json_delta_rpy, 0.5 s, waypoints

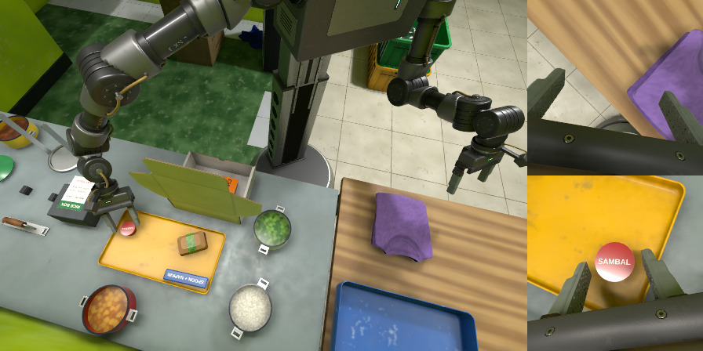R 262 -785 41, 58 -2 -82, -4 -100 0, 60. L 547 240 167, 42 0 -91, 0 -100 0, 110. Base. Camera 632 -478 850, -42 19 -89, 36 93 3

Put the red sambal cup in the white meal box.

{"right": {"position": {"x": 4.6, "y": -0.5, "z": -5.6}, "rotation": {"roll": 0.0, "pitch": -0.1, "yaw": 0.0}, "grip": 0.49}, "left": {"position": {"x": 0.2, "y": 0.0, "z": -0.2}}, "base": {"forward": -0.1, "left": 0.0, "turn_left": 0.0}}
